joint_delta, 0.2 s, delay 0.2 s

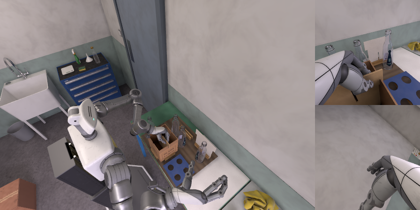R joints -28 60 91 138 -119 63 -72, 341 -521 579, 98 21 1, 20 -94 27, 104, tips 9 -10 133, 25 112 135, 7 113 135, -11 113 131. L joints 75 22 -85 135 23 -90 126, 428 -170 204, 1 -45 -89, -98 16 -9, 0, tips 17 -42 134, 24 -57 136, 6 -57 135, -11 -55 131. Torso joints 740. Base. Camera 126 -576 1135, 38 57 -73, 78 -62 -8

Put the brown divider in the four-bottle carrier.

Rr500500500 L497500497499496501500500t500501500i500499500r500500500 B500500500
